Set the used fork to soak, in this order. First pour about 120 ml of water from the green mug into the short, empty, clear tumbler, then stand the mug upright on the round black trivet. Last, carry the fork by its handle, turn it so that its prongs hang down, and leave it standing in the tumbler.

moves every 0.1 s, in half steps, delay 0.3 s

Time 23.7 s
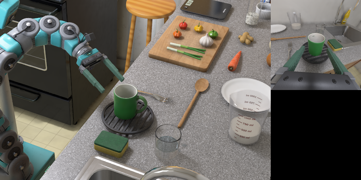C538 R485730552567538436430500428080e389711563

R500500496
R502502497
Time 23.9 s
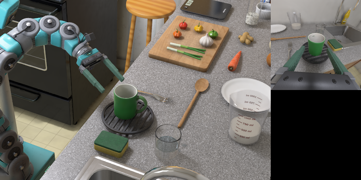C538 R485730552567538436430500428080e389711563

hold
hold
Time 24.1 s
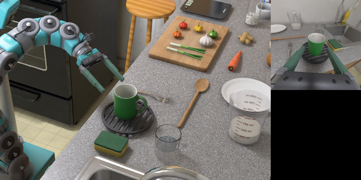C538 R485730552567538436430500428080e389711563

hold
R501502510502498504460
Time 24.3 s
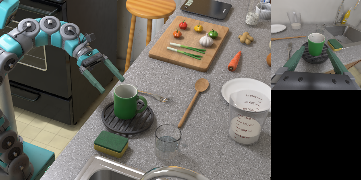C538 R486731552567538436430500428080e390712563

R505508524505494507460
R513516540509486512460
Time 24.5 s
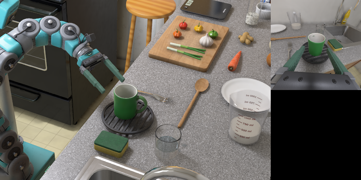C538 R486731552567538436430500428080e390712563

R524524554512480519500
R539530564516476523460
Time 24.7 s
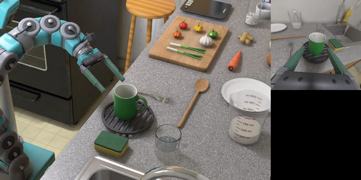C538 R486732555567541438432499427080e391711564

R549536570519472527460e564500493
R551534563518472524463
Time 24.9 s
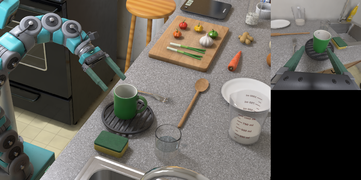C538 R489734561568548444437498422070e394710564

R547530551516474521500
R535520535511482513500
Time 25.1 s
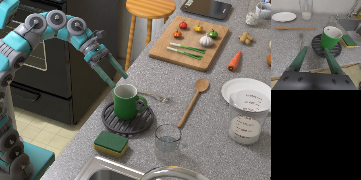C538 R494738569567559455446498416052e401710564

R523512520508488507500
R509504508503494502500
